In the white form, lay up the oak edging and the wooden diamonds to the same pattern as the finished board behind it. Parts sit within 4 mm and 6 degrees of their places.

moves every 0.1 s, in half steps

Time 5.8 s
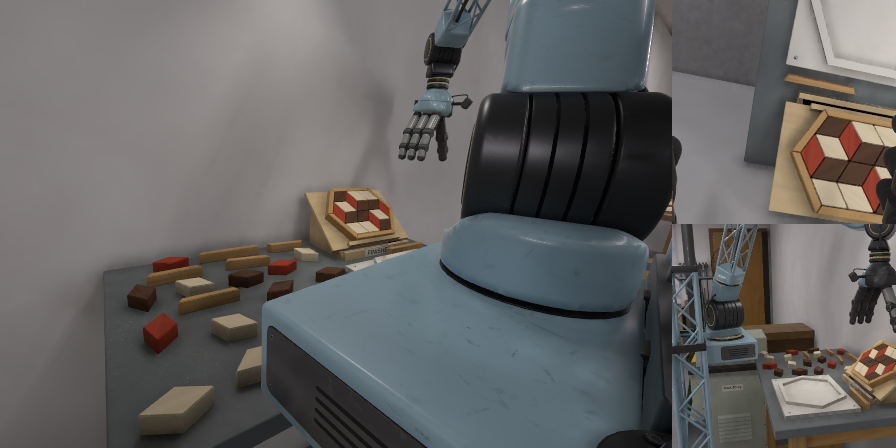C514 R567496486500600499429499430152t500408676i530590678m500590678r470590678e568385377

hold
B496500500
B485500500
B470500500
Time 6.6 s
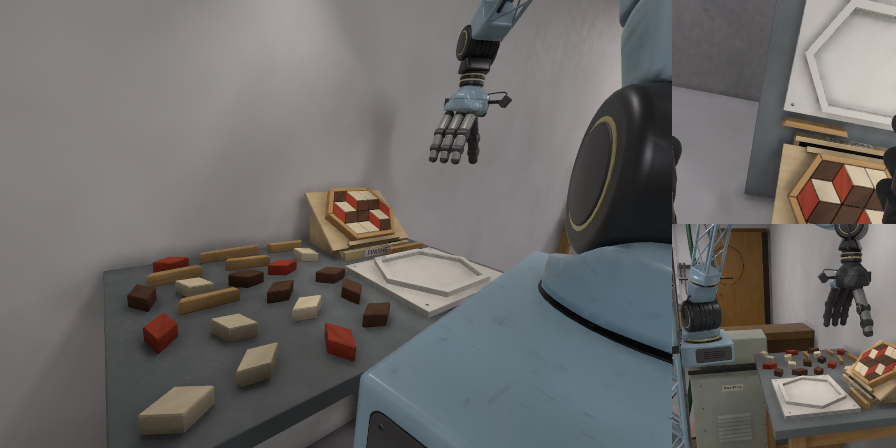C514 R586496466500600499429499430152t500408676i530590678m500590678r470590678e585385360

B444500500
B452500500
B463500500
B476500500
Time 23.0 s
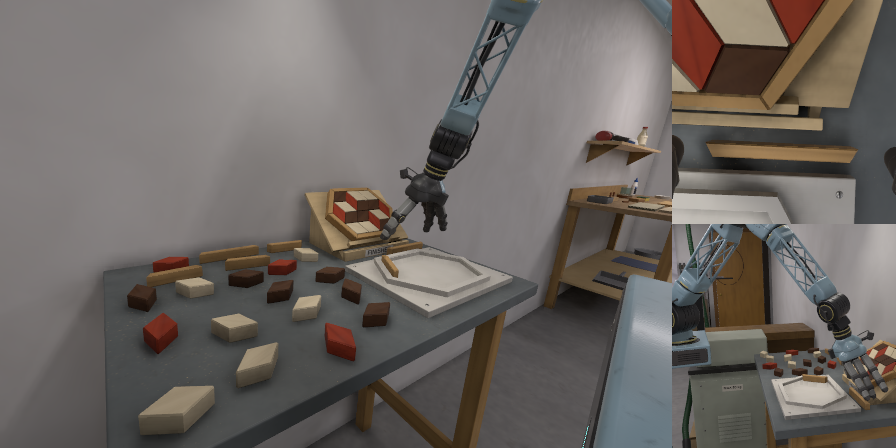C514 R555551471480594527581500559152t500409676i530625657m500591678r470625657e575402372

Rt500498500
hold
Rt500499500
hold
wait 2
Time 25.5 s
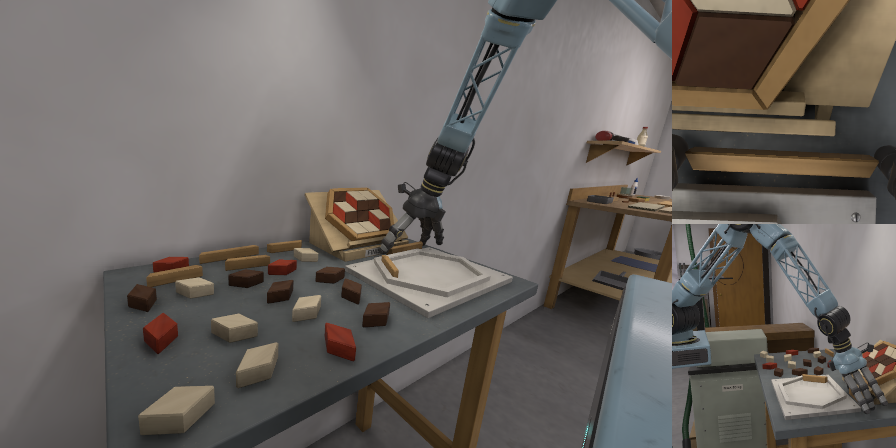C514 R555562471480594527581500559147t500413676i530621660m500583679r470621660e576407378

R500494498i500492506r500492506
R500484498i500492506r500492506
R500468498i500492505r500492505
R501456494i500492505m500489503r500492505
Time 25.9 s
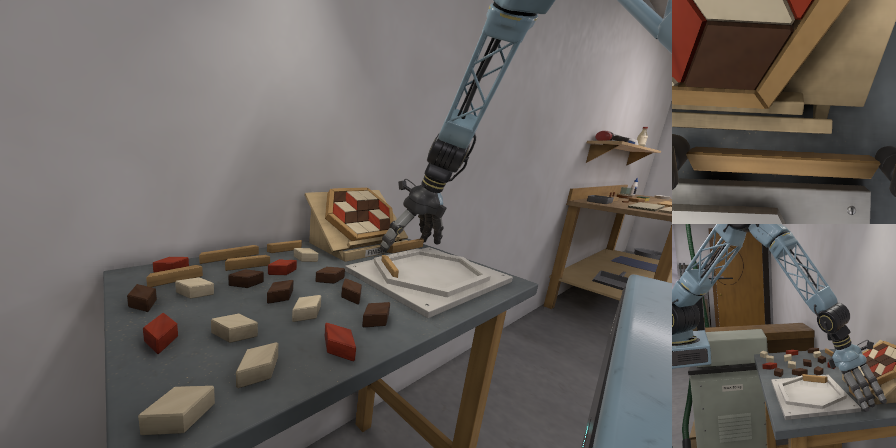C514 R555558471480594528581500559146t500414676i530610668m500584678r470610668e576405375

R505450472500506500500i500492505r500492505
R509450445500512500500i500492505r500492505
R516466415500516500500t500506502i500493504r500493504
R520488398498518500500
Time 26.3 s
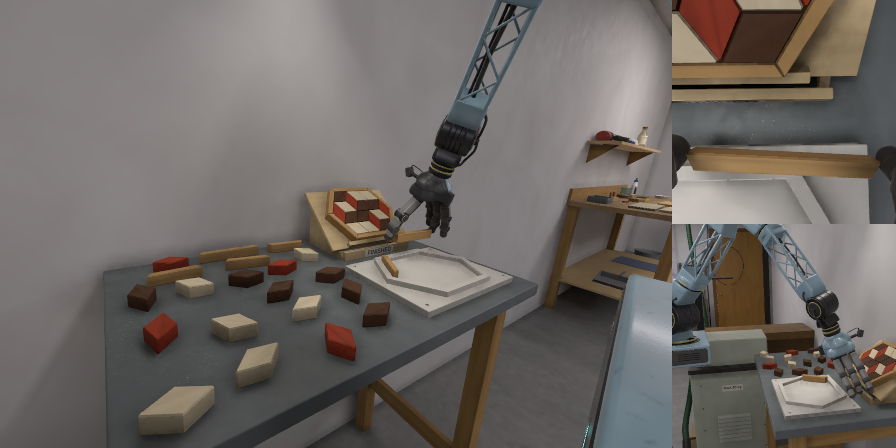C514 R557548459482594529585500552146t500414676i530601674m500583678r470601674e575395364

R522502392498518500500
R519504394500518500500
R518506408500516500500t500507502i500498501r500498501
R515508430498512500500
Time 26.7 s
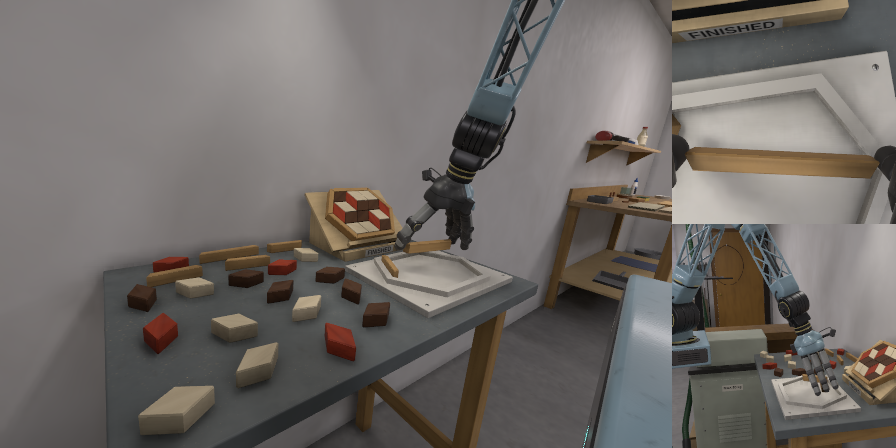C514 R562549439486594532591500542146t500414676i530599675m500583678r470599675e578387351

R509508455498508500500
R505506472
R503502486498502500500
hold
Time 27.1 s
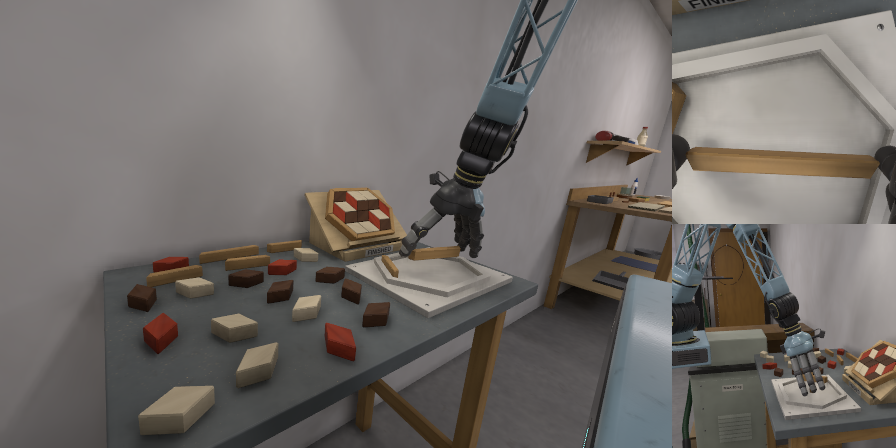C514 R564550430488594532593500536146t500414676i530597676m500583678r470597676e579385348

hold
hold
R500516500499500498500
R498530500498500493500t500505502m500492503
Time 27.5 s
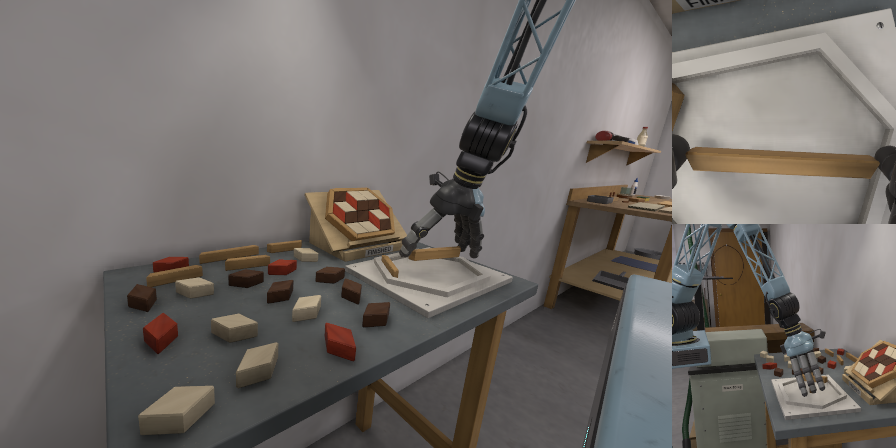C514 R564551430488594532593499536146t500414676i530597676m500583678r470597676e577386349

R498534501i500501499m500492502r500501499
R498528500i500502498m500493502r500502498
R504518499t500504501i500504498r500504498
R500512500i500505497m500494501r500504498
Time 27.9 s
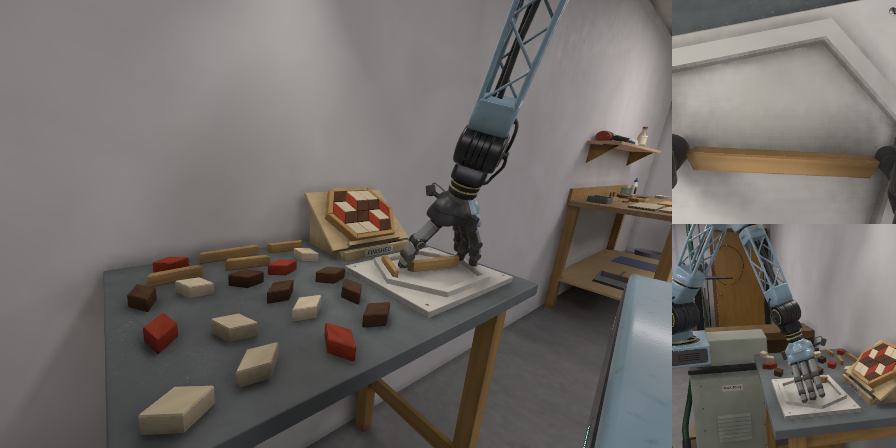C514 R564557430491595531593497536146t500414676i530599674m500583679r470599674e575389354

Ri500505497r500505497
Ri500504498r500504498
Ri500504498m500494502r500504498
hold
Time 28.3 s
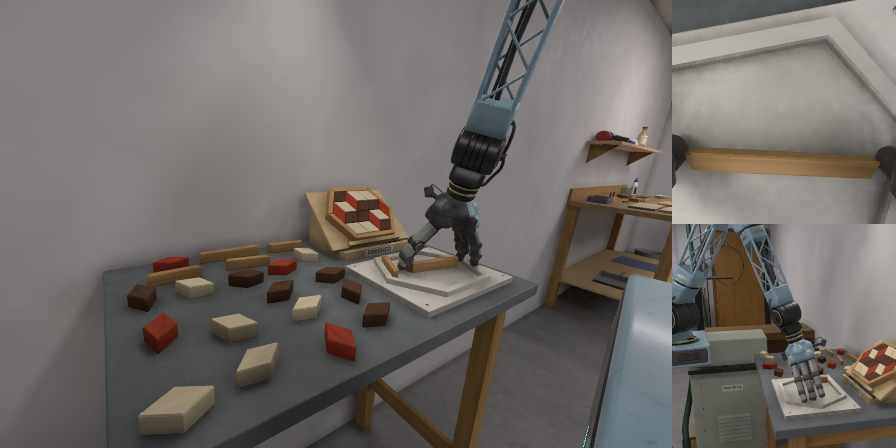C514 R563558430492595531593496536147t500414676i530605671m500584678r470604671e575389355

Rt500503501m500496501
Rt500501500i500499500m500498500r500499500
Rt500499500m500500499
Rm500501500
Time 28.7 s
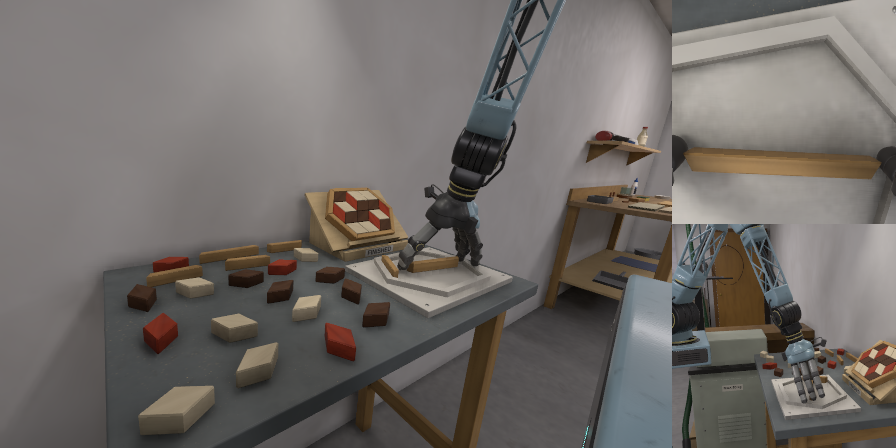C514 R563558430492595531593496536149t500412675i530604671m500584677r470605671e575389355

Rt500499501
Rt500499501m500501501r500499501
Rt500497501m500503501
Rt500497500i500507496m500505500r500503498
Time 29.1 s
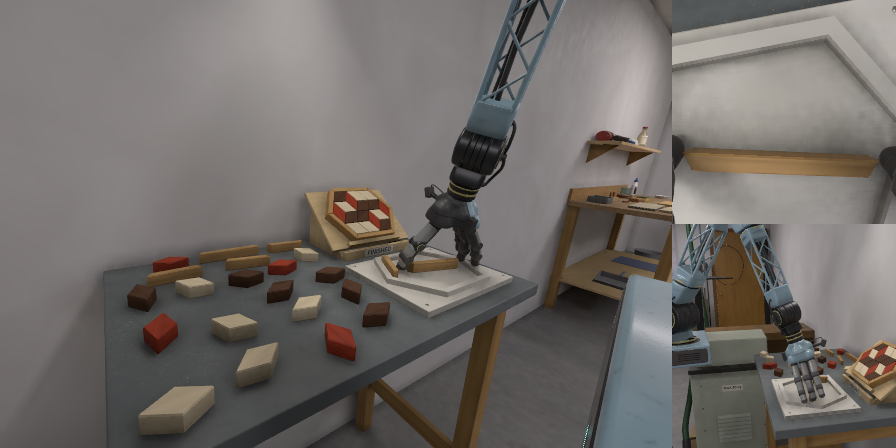C514 R563558430492595531593496536152t500410676i530604671m500587678r470604671e575389355

Ri500513492m500504500r500507496
Rt500499500i500515490r500515490
Rt500499500i500512491r500518487
R500492500i500508494r500515488
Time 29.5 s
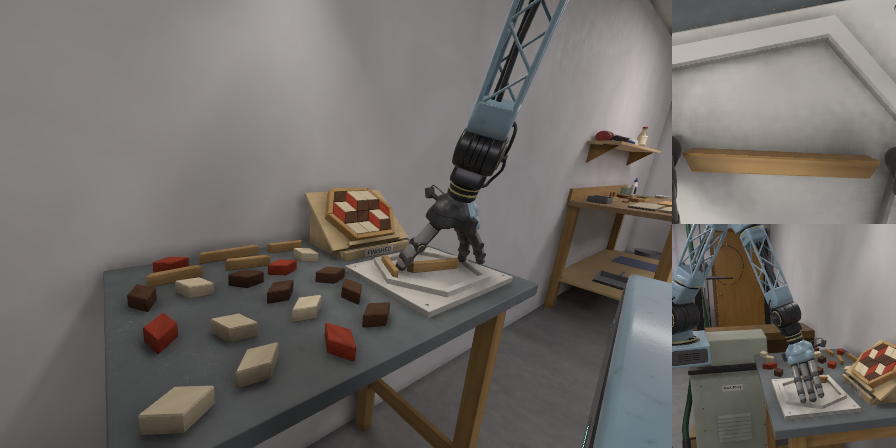C514 R563558430491595531593497536152t500407676i530620660m500591678r470621660e576390355

R500482500i500505496r500507494
R500468500r500502499
R500460500i500501499
R500462500
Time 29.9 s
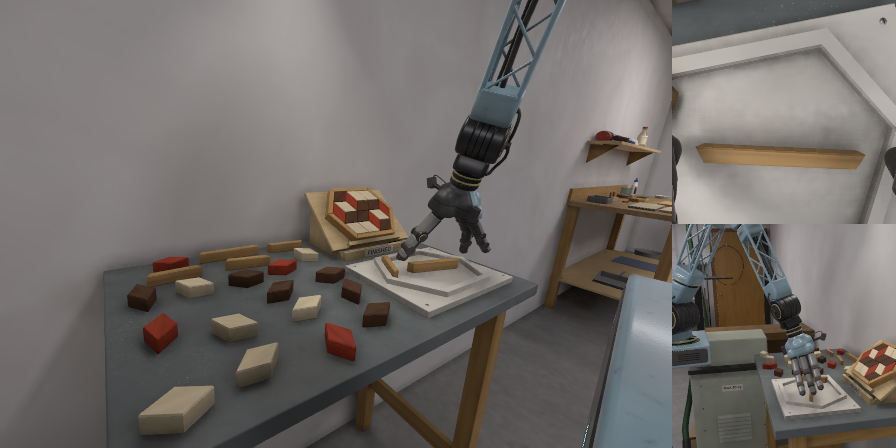C514 R564552430491595531593497536152t500408676i530624657m500591678r470626656e574386350

R498472500
R500484500r500501499
hold
R500500500
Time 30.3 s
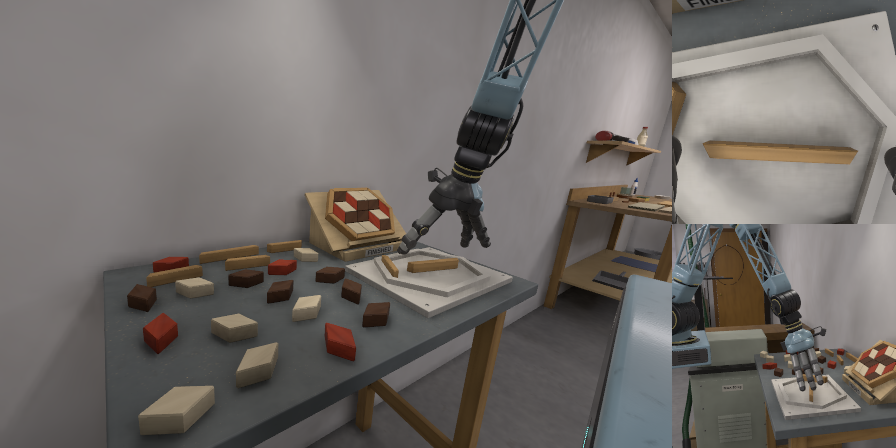C514 R564548430491595531593497536152t500408676i530625657m500591678r470623658e572385346

hold
Rt500501500m500498500
R500500500500504502500t500505500m500494500
R500500500498508501500t500508500m500492500
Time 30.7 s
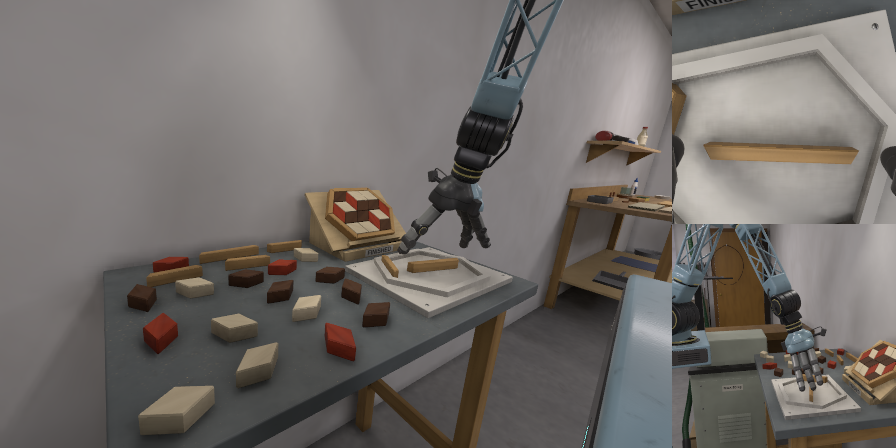C514 R563548430490595531594498535152t500410676i530625657m500588678r470623658e572385346

R502500500495514503500t500510500m500490500
R500502500492522506500t500510499m500490500
R502504500490532508500t500509499m500490500
R504504501488540507500t500507499m500490499
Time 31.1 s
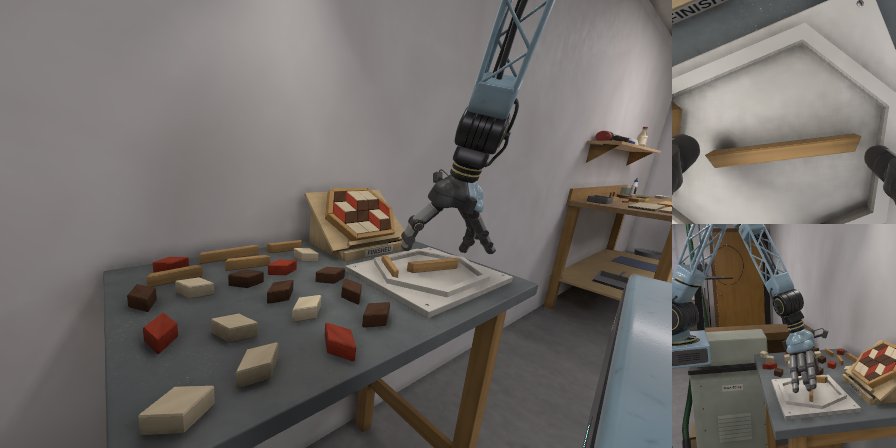C514 R564549430492596526599504515127t500423676i530625657m500573678r470623658e567386347

R502502500486548509500t500506500m500490500
R504502501486554509500t500506500m500489500
R504504501486556509500t500507500m500489500
R504504501484556506500t500508500m500488500
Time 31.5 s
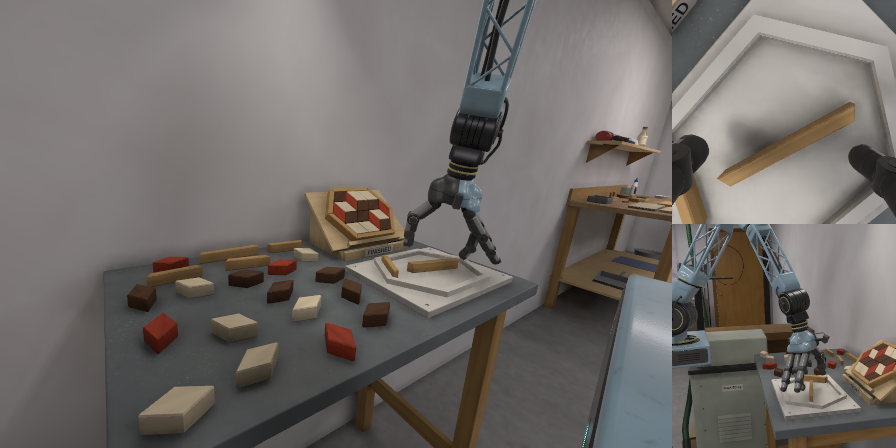C514 R565549430494598519596511473107t500430676i530625657m500560678r470623658e557388348

R504504501484556506500t500508500m500489500
R503504503486556505500t500509500m500489500
R504506501487556503500t500509500m500489495
R504504501487556501500t500509500m500488490
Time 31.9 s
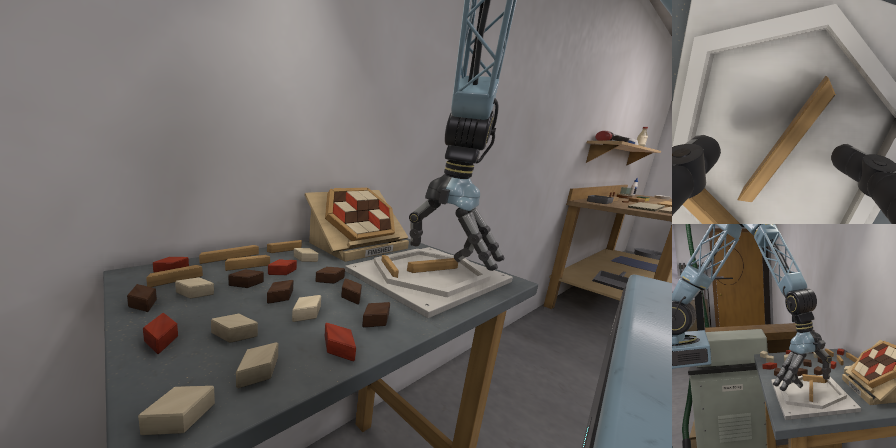C514 R566550430497599510575509435083t500439676i530625657m500545675r470623658e546393351

R504504501485556501500t500509500m500489486
R504504501487556501500t500509500m500490487
R504504501490548500500t500509499m500496493
R502504500492536498500t500510494m500496496
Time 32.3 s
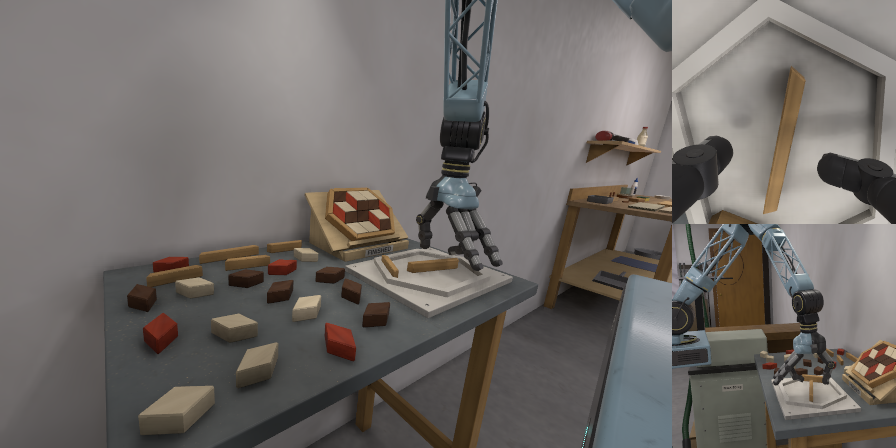C514 R567551430499600502545502411061t500449676i530625657m500534661r470623658e536398354

R502502500494524499500t500511489m500497499
R502502500496514499500t500511485m500497499
Rt500510487
Rt500507494m500498499
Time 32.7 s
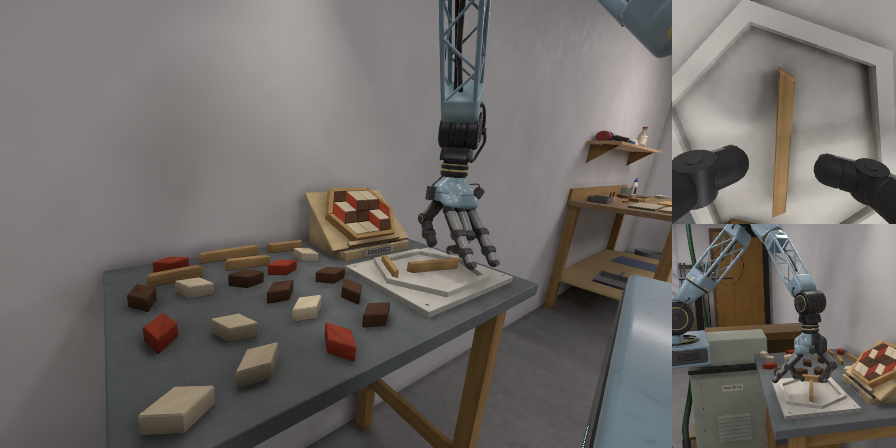C514 R567551430500600500536500407045t500463662i530625657m500531660r470623658e533401355

Rt500498504i500496503m500496498r500499501
Rt500496502i500500499m500499500r500502498
Rt500500498i500501499m500501501r500502498
R499502498t500505496m500500501
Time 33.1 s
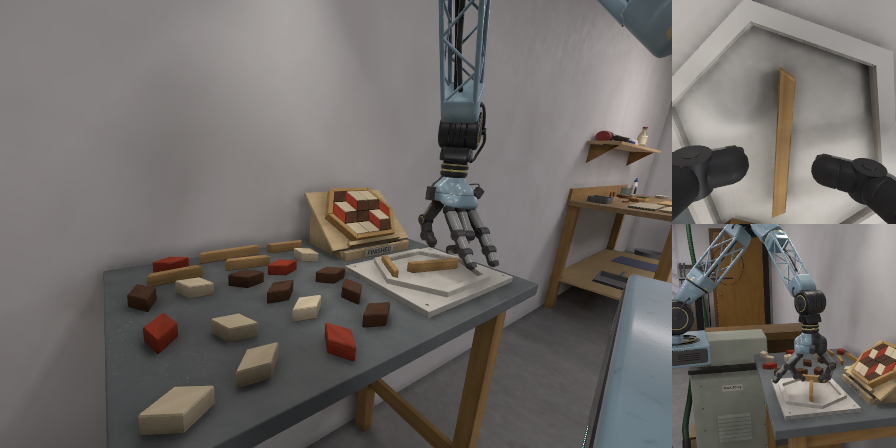C514 R567551430500600500536500407043t500463660i530624657m500530660r470623659e533401355

R491514494t500509497m500496500
R481526491500502500500t500510499m500492500
R485532494t500510499m500490500
R495530497t500510499m500495500
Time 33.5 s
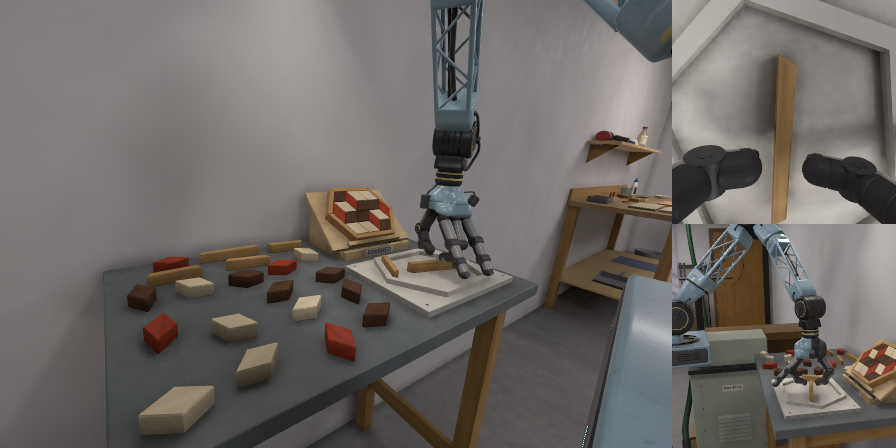C514 R564557429500600500536500407025t500474658i530625657m500522660r470622659e531403356

R500520498t500500499m500499500
R502512500t500498499i500497502m500497499r500501499
R500506500t500497500i500501500m500499500r500502498
Rt500503500i500501499m500498500
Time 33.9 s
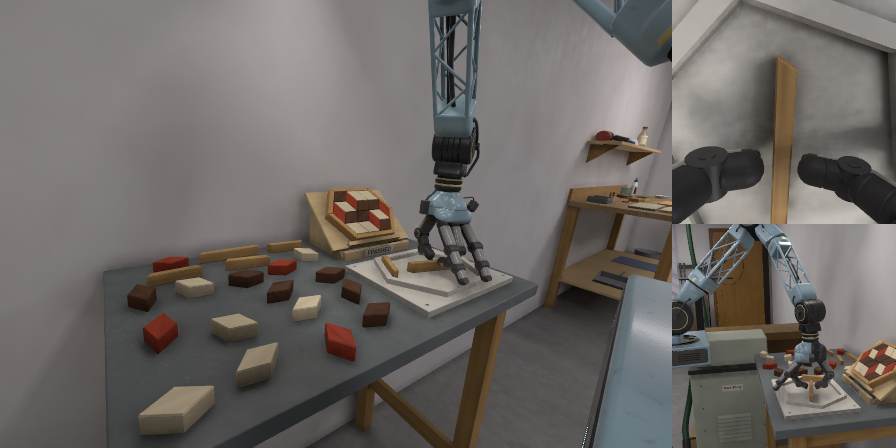C514 R564559429500600500536500407023t500474658i530623658m500520660r470622660e531404359

Rt500502500i500502499m500500501
Rt500503499i500498502m500497499r500502498
Rt500502500i500500501m500498500r500503497
Rt500505500m500495500
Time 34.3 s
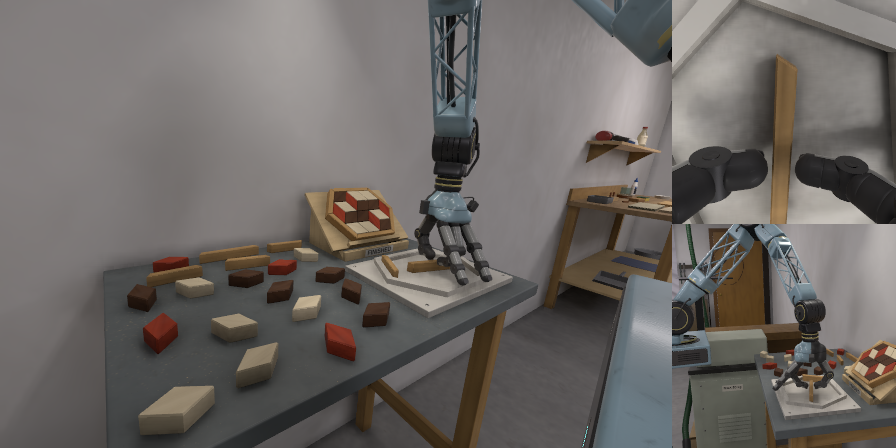C514 R564559429500600500536500407018t500477658i530624657m500518660r470621660e531404358

Rm500496500
Rt500504500m500495500
Rt500504500m500495500
Rt500504500m500495500
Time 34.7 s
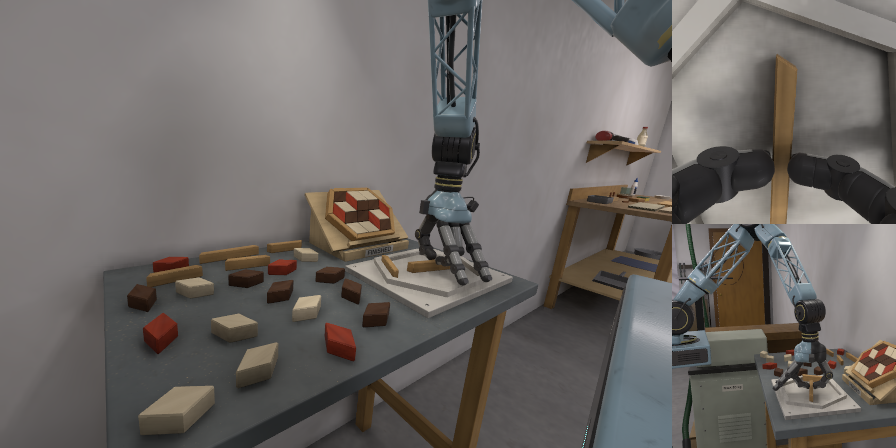C514 R564559429500600500536500407009t500481658i530624658m500513660r470621660e531404358

Rt500504500m500495500
Rt500500499m500499499
Rt500501498i500499500m500496497r500502498
Rt500503497i500495505m500494495r500497502
Ri500491507m500494497r500494505
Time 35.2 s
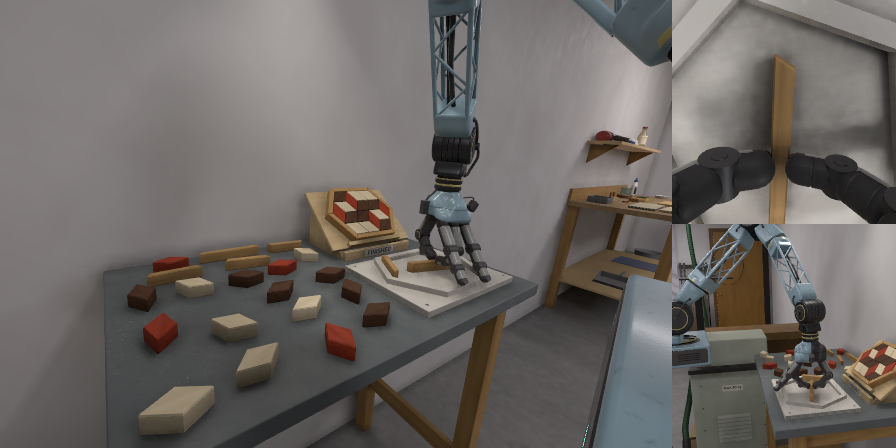C514 R564559429500600500536500407006t500482658i530621660m500511660r470620661e531404358

R500492500t500505498i500491507m500494497r500493505
R500482500i500492506r500495504
R500464500i500492505r500496503
R495452505500498500500r500494504
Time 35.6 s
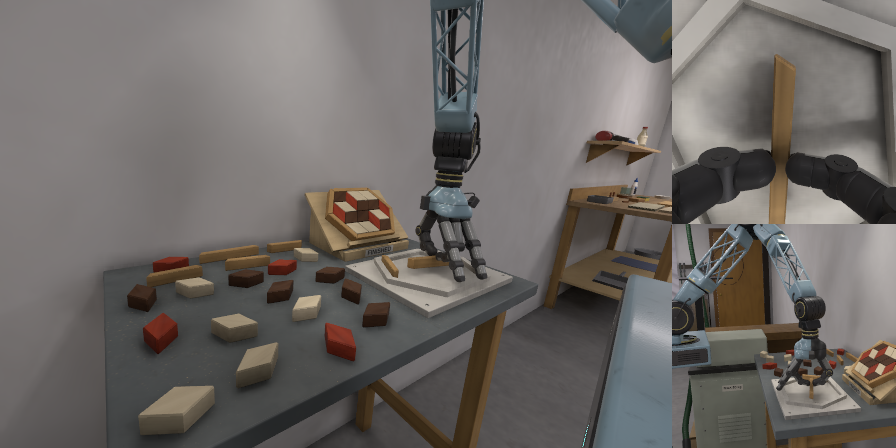C514 R564555429500600500536500407006t500482658i530610669m500511660r470611668e531402356

R470460530500486500500t500504498i500495503m500493497r500497502
R444480552500476500500i500493504
R436498561500472500500i500493504r500499501
R444506552500472500500
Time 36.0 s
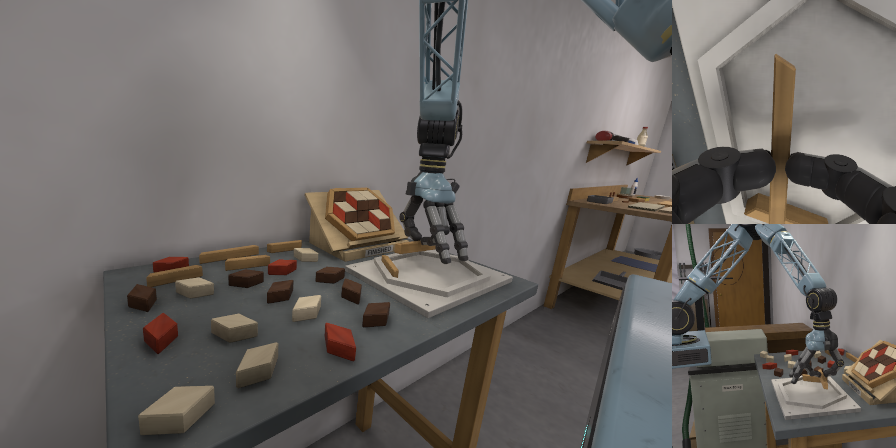C514 R556550437500600500547500412006t500482658i530603673m500511660r470608671e528404356

R463506536500478500500i500496502r500499500
R476504523500488500500
R489500510502494500500
R498500501
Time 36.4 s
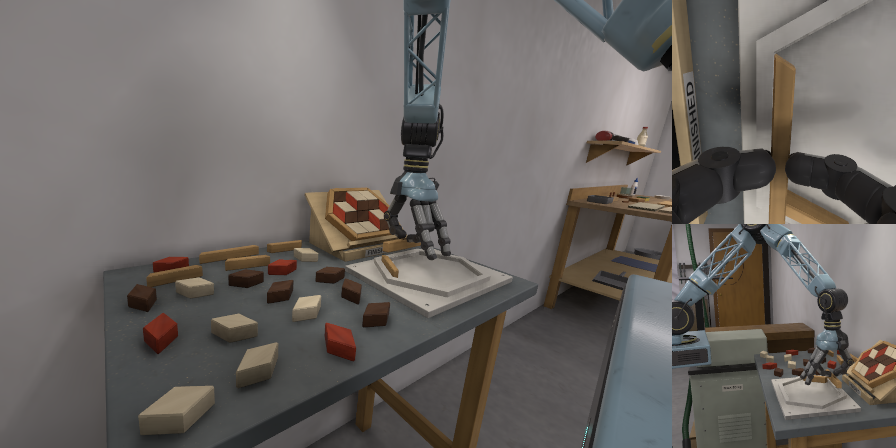C514 R548551444500600499559499419006t500482658i530598675m500511660r470601674e526407358

Ri500498501r500506496
hold
hold
R502502499503500503500m500494497r500507496
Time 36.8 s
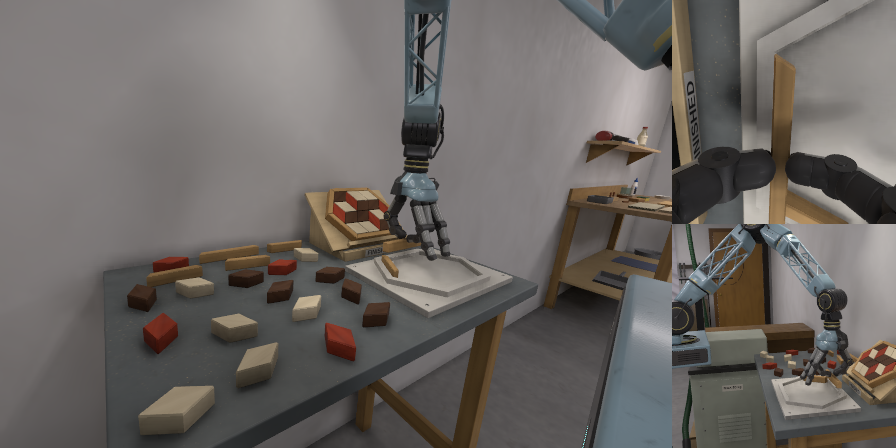C514 R548551444500600500559500419006t500482658i530597676m500511660r470602674e527407358

R503508497505500503500t500503498i500501499m500495497r500507495
R503522497503500503500i500502498r500508495
R498532500i500504497r500507495
R498532501i500505497m500496497r500507495
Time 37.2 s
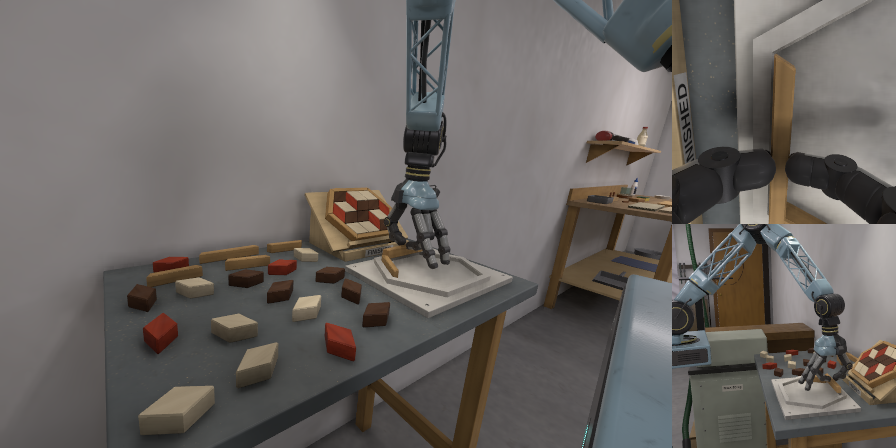C514 R549555444498600502559503419006t500482658i530598674m500511660r470607671e528407360

R500522500i500506497r500506496
R498512500i500505498m500496498
R498508501t500502499i500504498r500506496
hold
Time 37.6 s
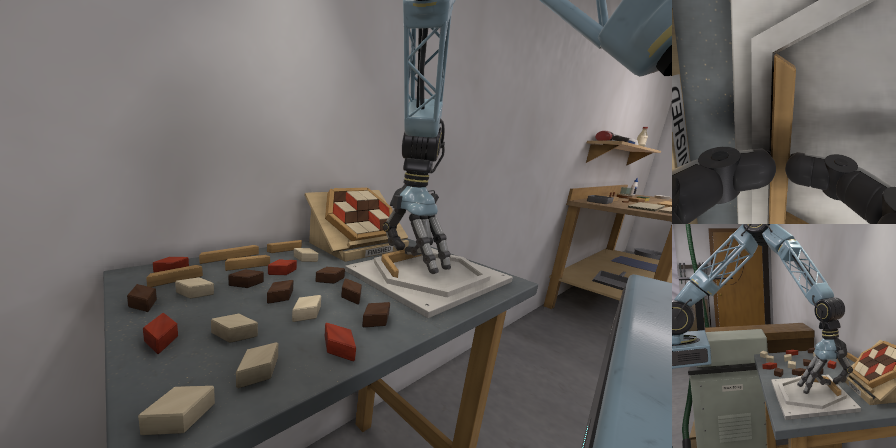C514 R548559444498600502559503419006t500482658i530605671m500511660r470613667e527409362

Ri500502499r500502498
hold
hold
Rm500497499r500499501
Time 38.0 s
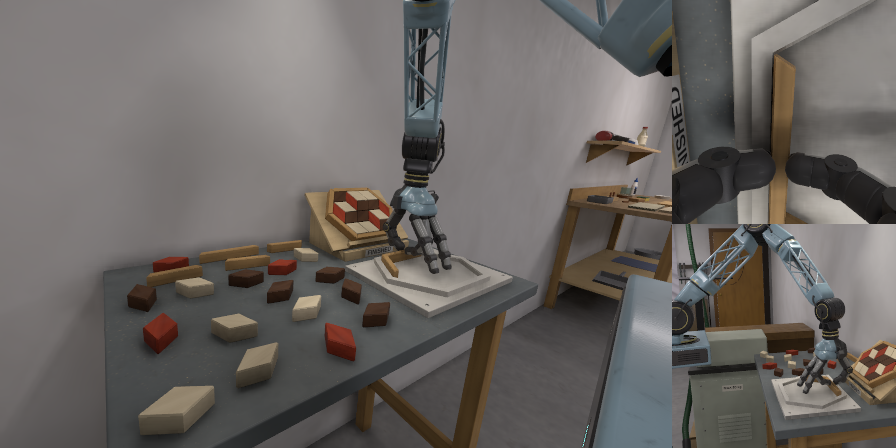C514 R548559444498600502559503419006t500482658i530607670m500511660r470614666e527409362

R500500500500498500500t500501500m500499500r500499501
Rt500499500m500501500r500499501
R500500500500500500500
Rt500498500m500502500
Rt500496500i500507495m500506500r500505496
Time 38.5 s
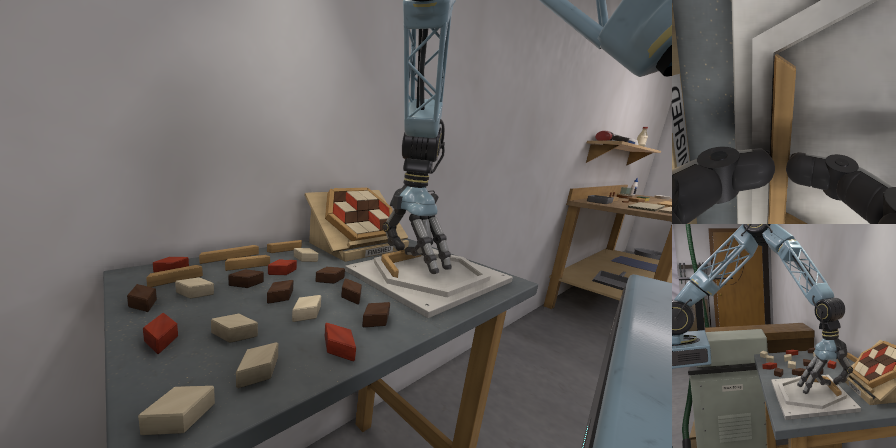C514 R548559444498600502559503420008t500481658i530607670m500512660r470613667e527409362

Rt500494500i500512492m500509500r500508494
R500498500t500491500i500514490m500511500r500509493
R500492500t500489501i500510492m500511500r500507494
R499484498t500489501i500506495m500511500
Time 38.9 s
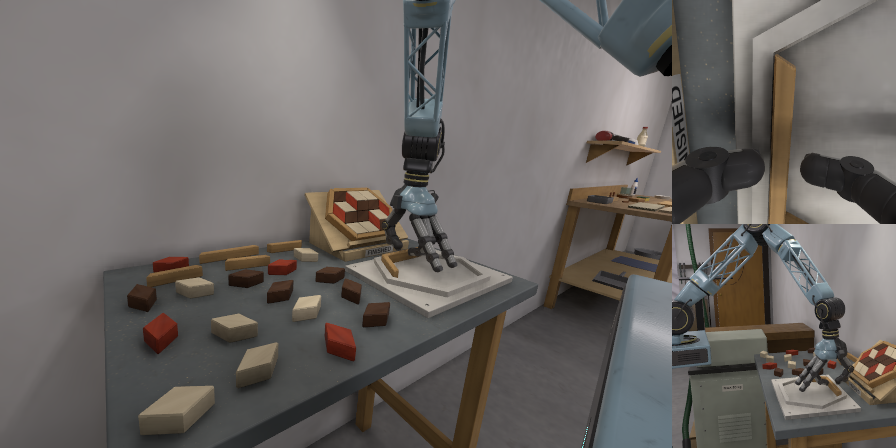C514 R548558444498600502559503420027t500473658i530621661m500523660r470622659e527409362

R496474493500494500500t500493501r500503497
R491470487500486500500t500498500i500502498
R485476484500470498500t500500499
R480484479500454498500i500501499r500504496
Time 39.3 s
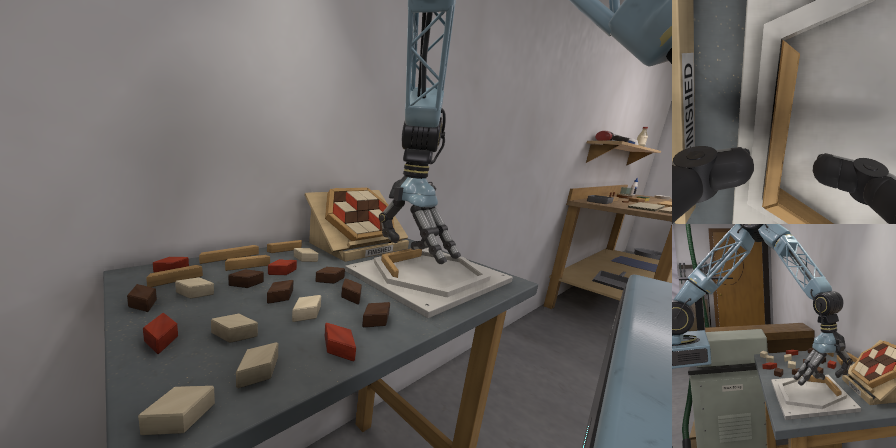C514 R546553441498600502569503427041t500467658i530622659m500531660r470622660e529405357

R475488474500444498500i500504497
R474492469500440498500
R473496467500438498500i500502498
R473498467500438498500
